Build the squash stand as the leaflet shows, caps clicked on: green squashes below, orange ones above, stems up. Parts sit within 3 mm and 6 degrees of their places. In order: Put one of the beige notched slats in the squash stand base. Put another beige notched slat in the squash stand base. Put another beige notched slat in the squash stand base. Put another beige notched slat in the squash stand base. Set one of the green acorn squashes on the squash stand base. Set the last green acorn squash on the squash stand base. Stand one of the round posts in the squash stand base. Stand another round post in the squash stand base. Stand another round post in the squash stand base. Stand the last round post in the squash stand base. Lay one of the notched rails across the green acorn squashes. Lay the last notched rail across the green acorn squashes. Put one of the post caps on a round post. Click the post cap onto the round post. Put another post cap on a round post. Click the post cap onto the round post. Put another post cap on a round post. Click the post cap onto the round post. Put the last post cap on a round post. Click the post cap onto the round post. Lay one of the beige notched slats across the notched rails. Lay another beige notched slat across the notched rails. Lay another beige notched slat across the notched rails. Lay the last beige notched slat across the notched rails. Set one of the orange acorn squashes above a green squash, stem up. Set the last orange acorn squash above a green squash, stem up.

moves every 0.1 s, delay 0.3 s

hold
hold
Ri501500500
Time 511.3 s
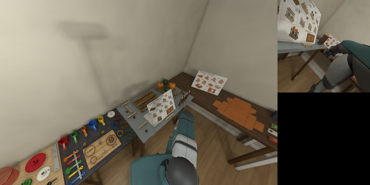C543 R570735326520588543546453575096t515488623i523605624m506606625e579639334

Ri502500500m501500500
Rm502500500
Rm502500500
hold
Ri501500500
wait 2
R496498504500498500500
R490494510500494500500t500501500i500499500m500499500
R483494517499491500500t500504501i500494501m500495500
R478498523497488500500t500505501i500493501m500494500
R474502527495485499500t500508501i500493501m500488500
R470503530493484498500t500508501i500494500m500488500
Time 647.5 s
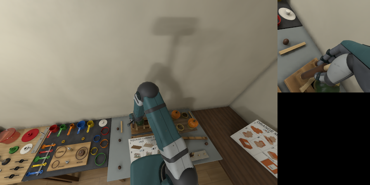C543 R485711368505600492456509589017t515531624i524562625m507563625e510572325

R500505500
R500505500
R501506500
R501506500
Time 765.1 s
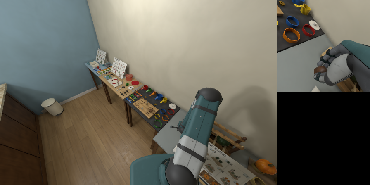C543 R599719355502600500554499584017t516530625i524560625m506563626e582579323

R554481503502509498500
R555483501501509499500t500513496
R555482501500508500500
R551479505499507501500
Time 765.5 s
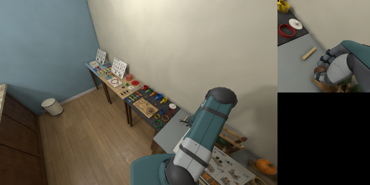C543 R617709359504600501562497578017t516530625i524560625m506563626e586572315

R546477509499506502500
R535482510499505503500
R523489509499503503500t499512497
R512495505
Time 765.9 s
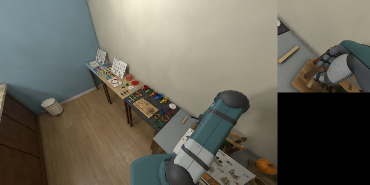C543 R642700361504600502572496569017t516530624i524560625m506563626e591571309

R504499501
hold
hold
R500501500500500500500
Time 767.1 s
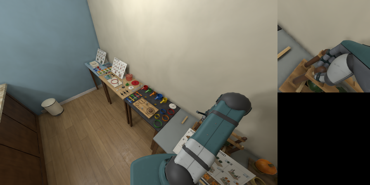C543 R653697365500600496572502569017t515530625i524560625m506563626e594574309

R500505500
R500505500
R500505500
R500504500
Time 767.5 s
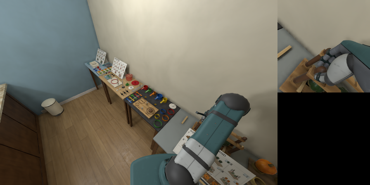C543 R652699365500600496572503569017t515530625i524560625m506563626e594575309

hold
hold
hold
Rt500507498i499498499m500496498
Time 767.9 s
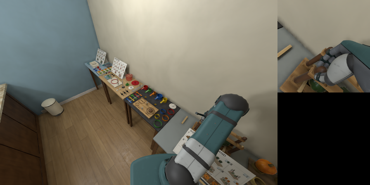C543 R652701365500600496572503569017t515530625i524560625m506563626e595577310

Rt500501500i500499500m500499500
Rt500498500i500502500m500502500
Rt500496500i500504500m500504500
Rt500494500i500509500m500507500
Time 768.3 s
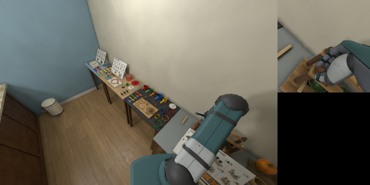C543 R653701365500600496572503569017t515530625i524560625m506563626e595577310

Ri500508500
Rt500498500m500503500
hold
R500497500
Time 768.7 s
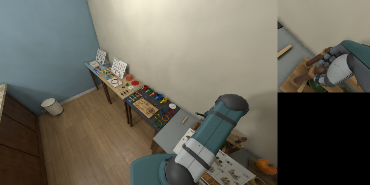C543 R652701365500600496572503569028t515524625i524566625m506569626e595577310

R500492499
R500488499
R500486498
R500488499
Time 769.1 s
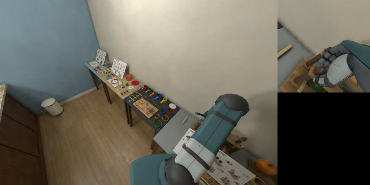C543 R652700365500600496572503569032t515523625i524569625m506570626e595576310

hold
hold
hold
Rt500507500i500497501m500494500
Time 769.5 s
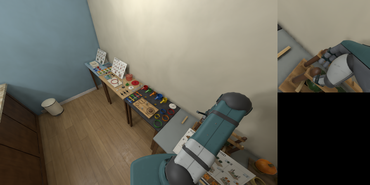C543 R653695364501600496572502569032t515523625i524569625m506570626e593573308

hold
Rt500507499i500496500m500494499
Rt500506500i500494500m500494500
Ri500494500m500494500
Rt500504500i500495500m500495500
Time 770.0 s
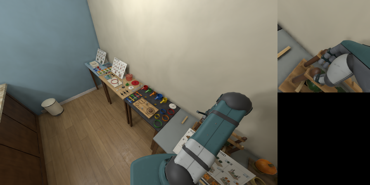C543 R653695364500600496572503569024t515528625i524568626m506566626e593573308

Rt500505500i500494500m500494500
Rt500505500i500494500m500494500
Rt500505500i500494500m500494500
Rt500505500i500493500m500494500
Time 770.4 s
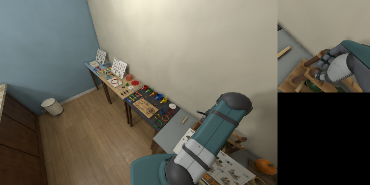C543 R653696364500600496572503569012t515534625i524561626m506559626e593573308

R500501500i500496500m500498500
R500504500t501508498i499495498m500496498
R500507499t501509497i499495498m500495497
R500508499t501511496i499496498m500494497
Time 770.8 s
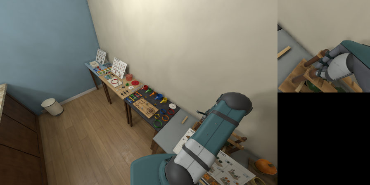C543 R653695364500600496572503569000t515539625i524554626m506553626e593573308

R499509499t500508497i499497499m499495498
R499511500
R499512500
hold
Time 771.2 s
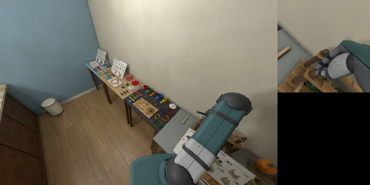C543 R653696364501600496572502569000t516541625i524550625m507552625e594573308

R498511498t501508498
hold
hold
hold
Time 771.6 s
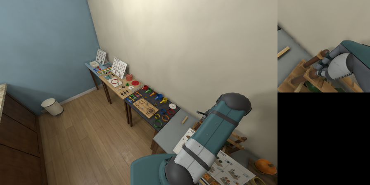C543 R654696365501600496572501569000t515541624i523550625m506552625e594574309

R498507499t501507498i500499500
R498503499t501502499i500502500m500499499
R499502500500501501500t500489500i502512501m501512500
R499502500t500485500i500516500
Rt500483500i500516501m500514500
Rt500491500i499508500m500509500
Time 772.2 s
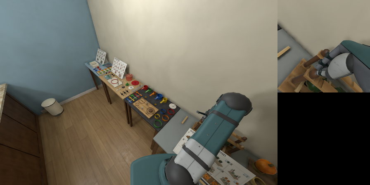C543 R653696364501600496572502569000t515541624i524551625m506552625e594573308

Rt500497500m500505500
Rm500501500
hold
R500501500t500497500i500503500m500503500
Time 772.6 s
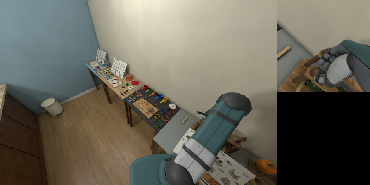C543 R653696364500600496573502569028t515525624i524568626m506568625e594573308

R500505500
R500509500
R500512501
R501513501
R501508501
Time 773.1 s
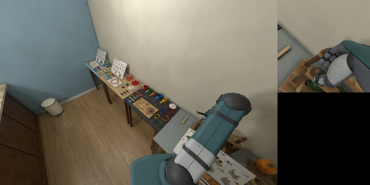C543 R653697364500600496573502569032t515524624i524570626m506570625e594574309

R500503500
hold
Rt500506500i500494500m500495500
hold
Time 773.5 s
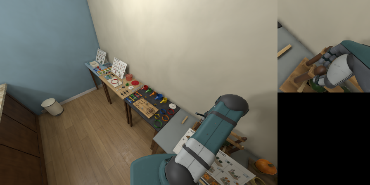C543 R653702364500600496573503569034t515523624i524570626m506571625e595577310

Rt500506500i500493500m500495500
Rt500505500i500493500m500495500
Rt500504500i500493500m500495500
Rt500499500i500498499m500498500
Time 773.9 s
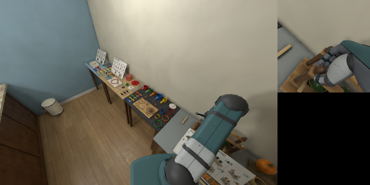C543 R653702364500600496573502569026t515526625i524566626m506568625e595577310

Rt501505498i500497498m500499499
Rt501510497i499496498m500498498
Rt501514496i499495498m500496498
R500498500t501512497
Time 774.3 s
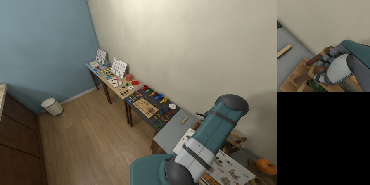C543 R653702364500600496573502569020t515527625i524561626m506564626e595577310

R500497500i499494498
R500496500m499495498
R500496500
hold
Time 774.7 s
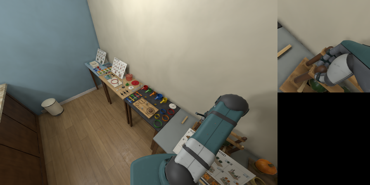C543 R653702364500600496573502569018t515530624i524561625m507565625e595577310

hold
hold
R500501500
R500502500
R500503500
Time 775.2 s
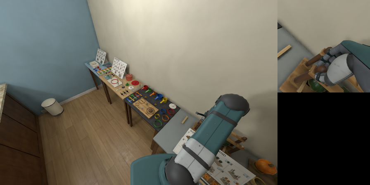C543 R653700364500600496573503569017t515530624i524561625m506564625e595576309

R500503500t501508498i499496499m500496499
Rt500503500i500499500m500499500
Rt500499500i500501500m500501500
Rt500497500i500503500m500503500
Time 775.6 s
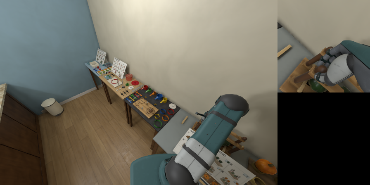C543 R653702364500600496573503569017t515530624i524561625m506564625e595577310

Rt500495500i500505500m500505500
Rt500490500i500513500m500510500
Rt500492500i500510500m500506500
hold
hold
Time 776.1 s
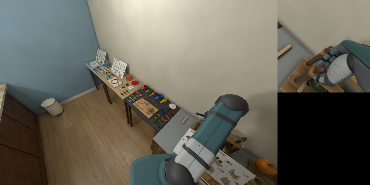C543 R653702365500600496573502569024t515527624i524564625m506568625e595577310

Rm501500500
hold
hold
R500495500
R500489500
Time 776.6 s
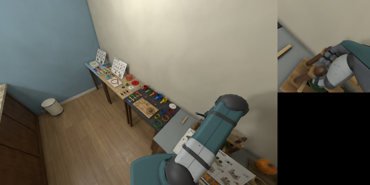C543 R653702365500600496573502569040t515519624i524574625m506574625e595577310

R499484500
R498480499i500501500m500501500
R493477499500499500500
R486474498501499499500t500498500i500502500m500502500
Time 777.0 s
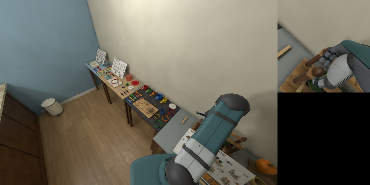C543 R653700364500600496573502569040t515519624i524574625m507574625e595576309

R475472497502498499500
R466472496502497499500
R467478496502497499500
R473485497502498499500
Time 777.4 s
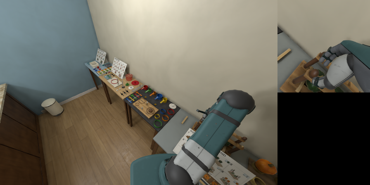C543 R649689364501600498572501569042t515519624i524575625m507575625e590568306

R485493498501499500500
hold
R499500501
hold
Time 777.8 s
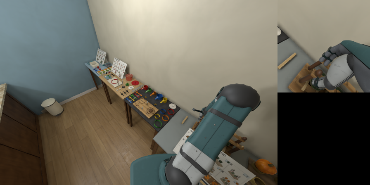C543 R637680362503600501569497572044t515517624i524576625m507576625e582558302

hold
hold
B497500496
B489500486
B477501470
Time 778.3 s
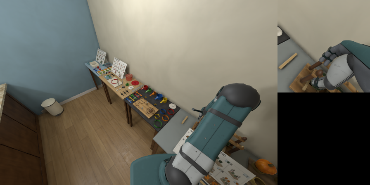C543 R636680363503600501569498572044t515517624i524576625m507576625e581557302

R501499496 B465502451
B455503436
B446504427
R500499499 B441505420
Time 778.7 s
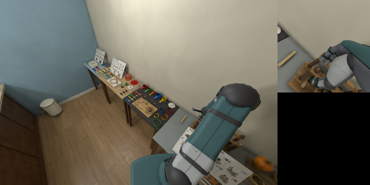C544 R636680362503600500569498572044t515517624i524576625m507576625e581557300

B438506418
B438506419
B440506424
R499500500 B446506432
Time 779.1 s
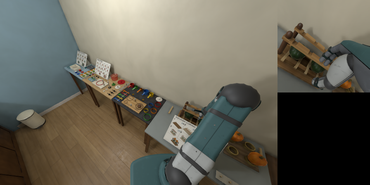C543 R636680362503600500569498572044t515517624i524576625m507576625e580557302

B453505443
B464504459
R499500502 B476503475
R498501503 B489502490
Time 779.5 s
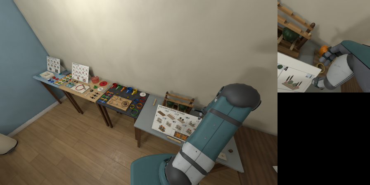C543 R636680362503600501569498572044t515517624i524576625m507576625e580557302

B500502495
B510502488
B520502474
B529501460
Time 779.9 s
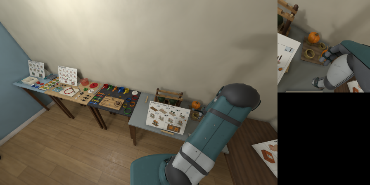C543 R636680363503600501569497572044t515517624i524576625m507576625e580557303

R501501502 B536500446
R501501502 B543499436
R501500500 B550498428
R501500500 B556497422
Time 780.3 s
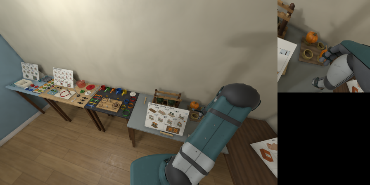C543 R636680363503600501569497572044t515517624i524576625m507576625e581557303

B560496416
R501501501 B562495413
B564495411
B566494412
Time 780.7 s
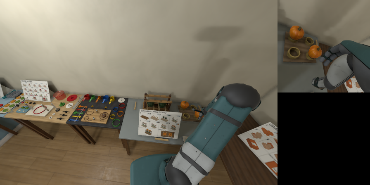C543 R636680362503600501569497572044t515517624i524576625m507576625e581557303

B565494413
B562494417
B559494423
B555495429
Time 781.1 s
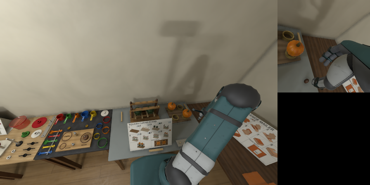C543 R636680362503600501569498572044t515517624i524576625m507576625e581557302

B549496439
B543496448
R500499499 B535497457
R500499499 B527497469
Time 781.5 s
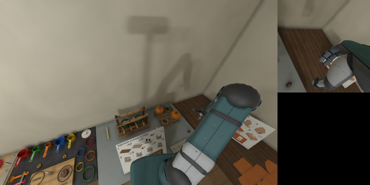C543 R636680362503600500569498572044t515517624i524576625m507576625e581557302

B518498481
R499499499 B509498492
hold
hold
